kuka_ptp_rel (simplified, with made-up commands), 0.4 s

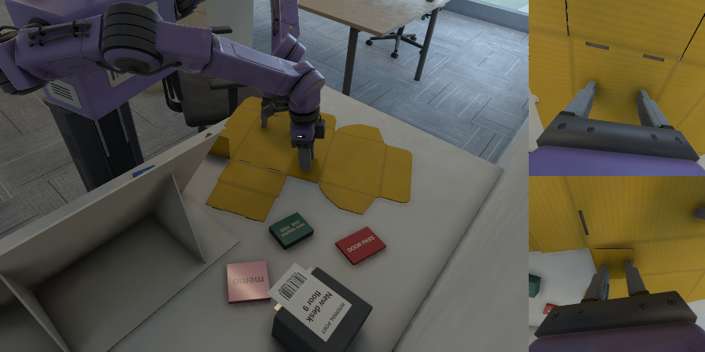R joints 113 -7 46 62 -32 -67 58, 595 46 30, 17 5 -98, -23 97 1, 31. L joints 124 36 45 111 -50 -68 -5, 465 152 18, 0 -4 -100, 99 16 -1, 73. Torso joints 647. Base. Camera 775 -586 596, -30 65 -70, 88 47 5

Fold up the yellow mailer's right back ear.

R: PTP_REL {A1 0.00, A2 9.21, A3 10.84, A4 10.16, A5 -4.99, A6 -0.91, A7 -28.92}
R: GRIP(94.0)
L: PTP_REL {A1 10.04, A2 3.70, A3 -8.79, A4 7.05, A5 4.10, A6 -0.75, A7 21.67}
L: GRIP(8.8)
SET_torso({t1 1.1})
